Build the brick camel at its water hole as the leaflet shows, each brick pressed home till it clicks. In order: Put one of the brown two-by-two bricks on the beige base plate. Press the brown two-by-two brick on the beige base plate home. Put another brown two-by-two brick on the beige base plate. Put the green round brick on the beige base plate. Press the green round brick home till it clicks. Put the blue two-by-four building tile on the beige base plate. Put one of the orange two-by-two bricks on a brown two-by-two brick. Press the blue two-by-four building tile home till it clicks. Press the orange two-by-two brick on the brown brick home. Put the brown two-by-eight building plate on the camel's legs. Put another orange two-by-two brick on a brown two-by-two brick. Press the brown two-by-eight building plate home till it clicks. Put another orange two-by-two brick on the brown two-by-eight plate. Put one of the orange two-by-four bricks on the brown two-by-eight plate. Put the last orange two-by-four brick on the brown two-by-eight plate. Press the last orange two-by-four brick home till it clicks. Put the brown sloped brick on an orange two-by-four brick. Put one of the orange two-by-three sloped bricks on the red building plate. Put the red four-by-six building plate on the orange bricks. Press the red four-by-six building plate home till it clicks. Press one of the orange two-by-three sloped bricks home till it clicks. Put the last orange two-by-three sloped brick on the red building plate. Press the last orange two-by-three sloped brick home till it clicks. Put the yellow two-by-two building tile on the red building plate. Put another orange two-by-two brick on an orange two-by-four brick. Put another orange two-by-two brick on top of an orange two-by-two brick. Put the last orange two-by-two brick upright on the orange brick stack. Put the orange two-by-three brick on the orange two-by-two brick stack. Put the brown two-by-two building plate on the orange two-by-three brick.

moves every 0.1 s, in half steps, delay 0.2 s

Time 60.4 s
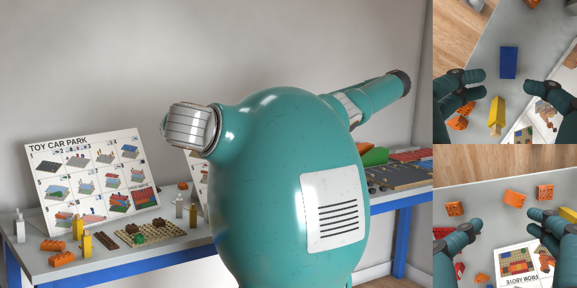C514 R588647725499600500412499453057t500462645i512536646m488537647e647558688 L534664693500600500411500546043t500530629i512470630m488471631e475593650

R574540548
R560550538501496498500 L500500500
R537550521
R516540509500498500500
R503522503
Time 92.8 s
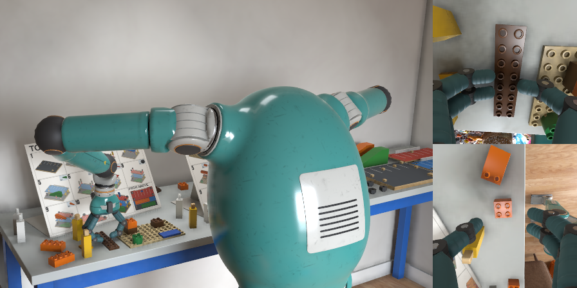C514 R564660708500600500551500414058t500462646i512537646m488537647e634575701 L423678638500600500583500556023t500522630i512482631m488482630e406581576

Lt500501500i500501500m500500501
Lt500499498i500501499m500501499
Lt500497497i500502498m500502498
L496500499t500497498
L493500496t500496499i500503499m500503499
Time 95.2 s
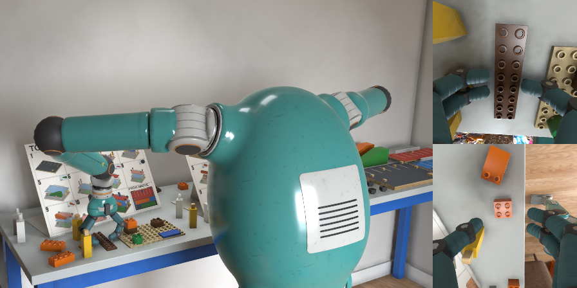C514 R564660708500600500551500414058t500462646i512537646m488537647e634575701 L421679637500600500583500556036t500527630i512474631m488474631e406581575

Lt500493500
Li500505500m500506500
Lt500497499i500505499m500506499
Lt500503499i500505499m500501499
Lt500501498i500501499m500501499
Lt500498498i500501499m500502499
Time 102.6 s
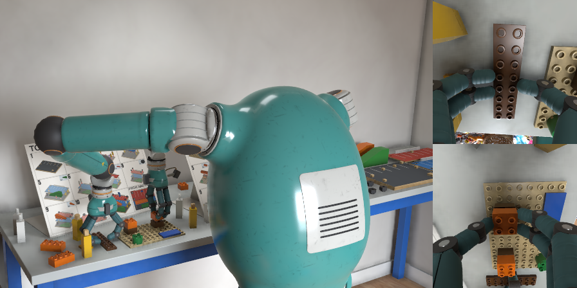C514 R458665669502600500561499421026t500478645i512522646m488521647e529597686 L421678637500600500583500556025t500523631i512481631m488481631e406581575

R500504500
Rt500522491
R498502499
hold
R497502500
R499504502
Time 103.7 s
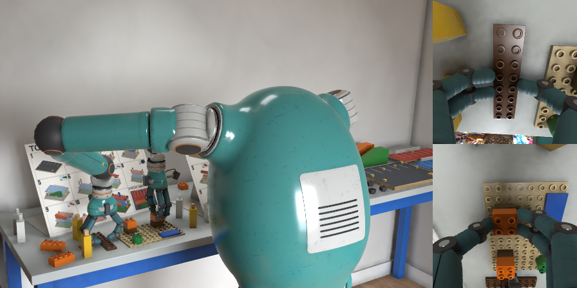C514 R458666669502600499561499421025t500478645i512522646m488521646e529597685 L422678637500600500583500556025t500523631i512481631m488481631e406581575

R503516500
R503520500497500497500
R503522500
hold
R506522500
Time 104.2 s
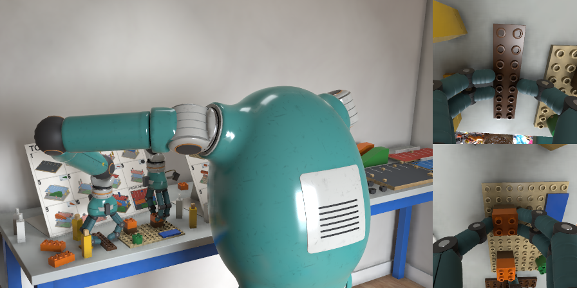C514 R458667669502600497561496421025t500479645i512522646m488521646e529598684 L422678637500600500583500556025t500523630i512481631m488481631e406581575

hold
hold
R503510500503500500500t500511496i500492498m500491497 L497494500
R501500498504500501500t500501500i500500501m500500501 L497486500
R501500498t500499500i500502500m500502500 L497478503
R501498498t500498500i500503500m500503500 L500472503500502500500
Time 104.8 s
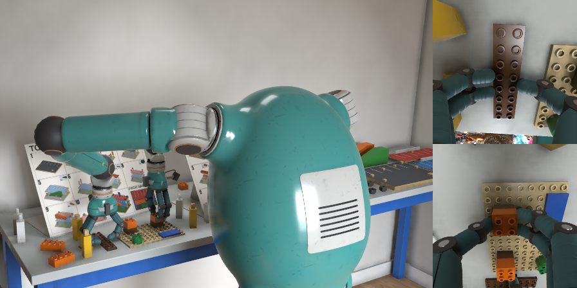C514 R458667669502600499561498421027t500478645i512522646m488521646e529598685 L421678636500600500583500556025t500523631i512481631m488481630e406580574

R500484500t500497500i500503500m500503500 L505460504500514500500
R502462501t500492500i500508500m500508500 L509446508500528500500
R504434501502502501500t500487500i500512500m500513500 L520442517500548500500
R514420502500506503500e514456530 L532448527499564502500
R550432503499508502500t500493500e542468552 L541460535499570502500
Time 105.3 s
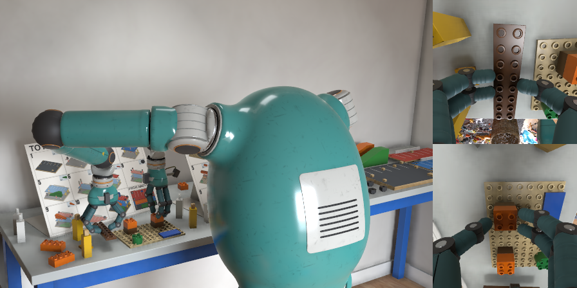C514 R458658669501600500561499421043t500469645i512530646m488530647e530594688 L424665639500600501593500537025t500523631i512481631m488481630e406574573

R586458508499508502500e572490567 L545476539498572499500
R606484509496510502500e590508567 L547490541498572499500
R608492509497510503500 L546494542499570502500t500496498i500500501
R611500509497510503500 L545500539499570502500e510506556
R611504509497512503500 L548504542500570500500e511506557
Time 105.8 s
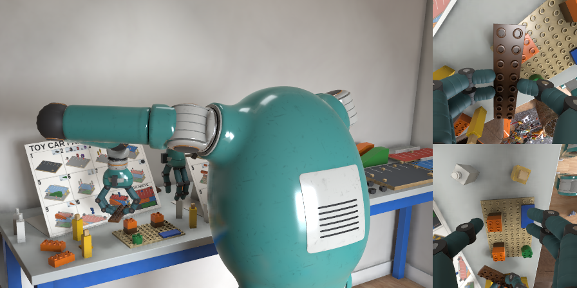C514 R477648671498600499554500416057t500463645i512536646m488536646e549590704 L434659648500600501597500477025t500523631i512481631m488481630e407575585

R611506509496512502500 L549508545500568500500i500503498m500504498
R606512509497510500500 L547512543500562500500
R586534508499508502500 L536518531500546500500
R563556504499506502500 L521522518500530500500
R534558500499506502500 L509516508500514500500
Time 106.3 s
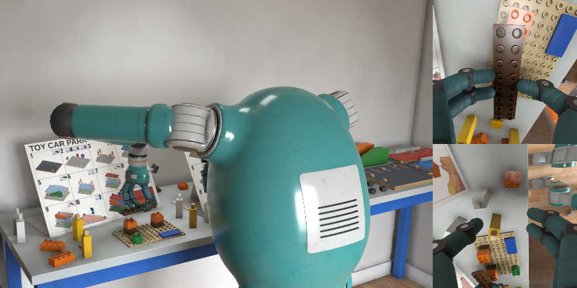C514 R506649673494600498546501411057t500463645i512536646m488537646e577594712 L447661660500600500566500425025t500523631i512481631m488481630e411578600

R508544499 L502506501500504500500
R500524500
hold
hold
hold
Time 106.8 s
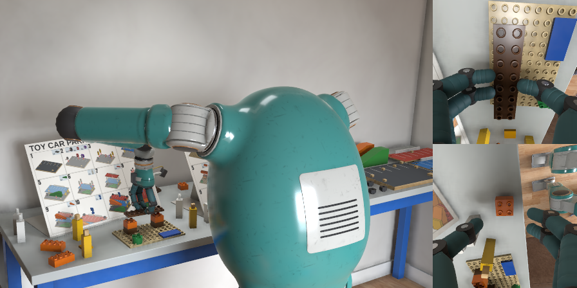C514 R513661674493600497543500410057t500463645i512536646m488537646e582599711 L449663661500600500558500418025t500523631i512481631m488481630e412579602

L500504500501502498500
L498508499501502496500
L498512499
L498512499
L500512497
L498512499
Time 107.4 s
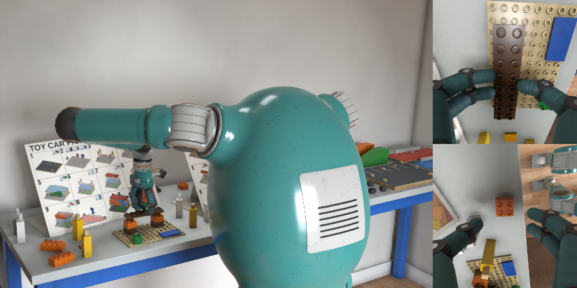C514 R513661674493600497543500410057t500463645i512536646m488537646e582599711 L449665661502600501557500418025t500523631i512481631m488481630e412580601

L500508500
L500504503t500496497i500502499
R500502500 L502504501
L503504500
hold
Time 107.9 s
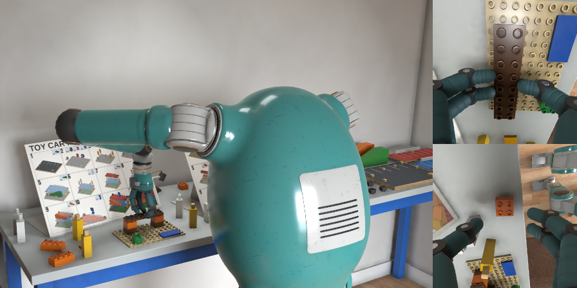C514 R513661674493600497543500410057t500463645i512536646m488537646e582599711 L449667661502600501557500418025t500524630i512481631m488481630e412581601

L501504498
L501506498
hold
L500506500
hold
Lt500496499i500501501
hold
L500500500
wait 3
L500504500t500497499i500501500m500503499
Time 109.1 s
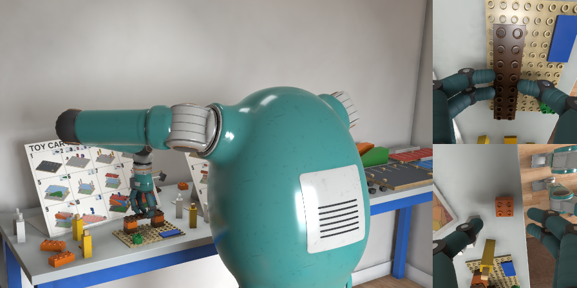C514 R513661674493600497543500410057t500463645i512536646m488537646e582599711 L449667661502600501557500418025t500523630i512481631m488481630e412581601

L500506500t500499499m500501499
Lt500501500i500499500m500499500
L500504500t500502500i500498500m500498500
L501494498t500503500i500496500m500496500
L501484498t500505500i500495500m500495500
L500476500t500503500i500494500m500494500
L500478500
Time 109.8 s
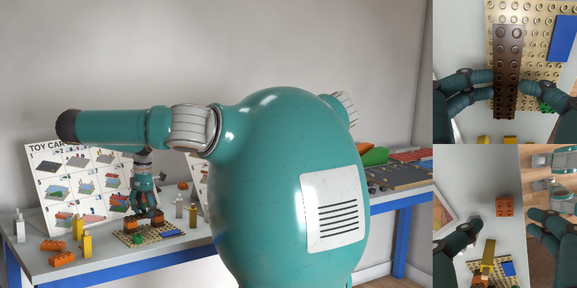C514 R513661674493600497543500410057t500463645i512536646m488537646e582599711 L449665661502600501557500418033t500527629i512477631m488477630e412581601

L500486500m500497501
hold
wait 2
Lt500494500i500505500m500504500
L500500500499500502500t500487500i500512500m500512500
Lt500490500i500509500m500509500
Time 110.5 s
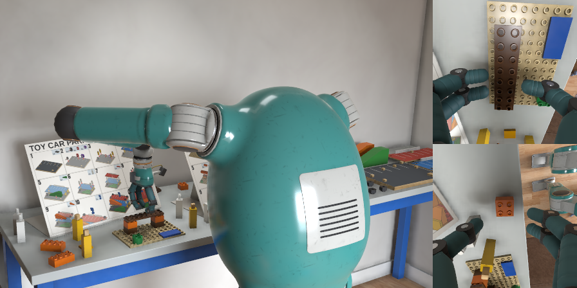C514 R513661674493600497543500410057t500463645i512536646m488537646e582599711 L449662661502600501557500418036t500527629i512474631m488474631e411579600

L500500500500500503500t500498499i500502499m500502499
Lt500503500i500503500m500503500
L500502500499500502500t500501500i500504500m500504500
L498510499t500498500
L498516499t500495500
